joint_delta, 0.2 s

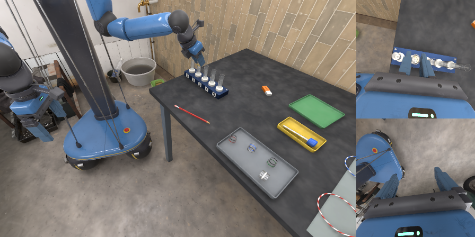R joints -32 15 88 0 -102 130, 459 24 86, 1 1 -100, 99 -13 1, 94. L joints 57 -5 109 -27 -84 -126, 205 597 104, -21 50 -84, 92 40 1, 25. Torso joints 656. Base. Camera 884 334 484, -66 16 -73, 23 97 0

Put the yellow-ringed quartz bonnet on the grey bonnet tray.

L498506538501460481497 B500500500
